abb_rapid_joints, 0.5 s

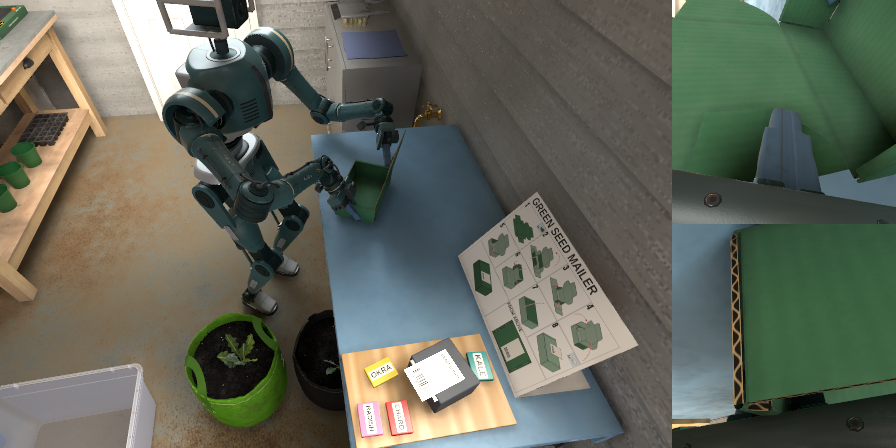R joints 79 32 -106 110 34 -71 93, 500 -98 26, 60 1 -80, -3 100 -1, 9. L joints 27 19 -15 97 71 -69 47, 541 75 125, 38 -82 -42, -18 38 -91, 0. Torso joints 429. Base. Camera 750 -924 975, -24 61 -76, 93 37 0
T_ROB_R: MoveAbsJ [78.8,32.3,-106.3,110.0,33.7,-71.1,92.5], vmax, fine, tool0;
T_ROB_R: g_MoveTo 9.1;
T_ROB_L: MoveAbsJ [26.8,18.9,-14.9,96.9,71.4,-69.3,46.7], vmax, fine, tool0;
T_ROB_L: g_MoveTo 0.0;
Set_torso [429.3];
Set_base [0.0,0.0,0.0];

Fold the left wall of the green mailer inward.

T_ROB_R: MoveAbsJ [77.8,32.1,-107.1,109.7,31.4,-70.5,93.3], vmax, fine, tool0;
T_ROB_R: g_MoveTo 0.2;
T_ROB_L: MoveAbsJ [26.5,29.8,-11.9,98.8,81.7,-82.3,36.6], vmax, fine, tool0;
T_ROB_L: g_MoveTo 15.0;
Set_base [0.0,0.2,0.0];
